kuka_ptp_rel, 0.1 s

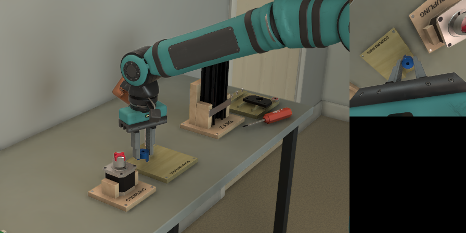R joints -26 4 111 0 65 22, 607 261 816, 0 0 -100, -7 100 0, 29. Camera -540 871 1476, 78 -48 -40, -51 -86 2

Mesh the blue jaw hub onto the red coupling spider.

PTP_REL {A1 -0.80, A2 -0.55, A3 -0.87, A4 -0.04, A5 1.37, A6 -2.48}
GRIP(0.0)
